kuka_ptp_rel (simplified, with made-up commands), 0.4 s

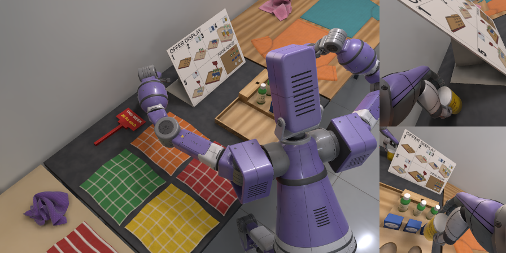R joints 132 66 -58 116 -93 93 -145, 490 -244 219, 0 0 -100, 97 24 0, 43, tips 16 15 125, 24 73 126, 7 73 125, -10 42 56. L joints 123 45 -72 51 88 -65 -16, 712 352 69, 0 0 -100, -94 33 0, 43, tips 15 -15 125, 25 -74 126, 7 -74 125, -10 -43 56. Torso joints 273. Base. Camera -501 544 1256, 62 -17 -77, -31 -95 -3

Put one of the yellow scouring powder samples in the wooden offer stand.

R: PTP_REL {A1 -3.96, A2 8.68, A3 1.75, A4 6.46, A5 3.72, A6 -4.95, A7 -4.43}
R: GRIP(28.4)
L: GRIP(28.4)
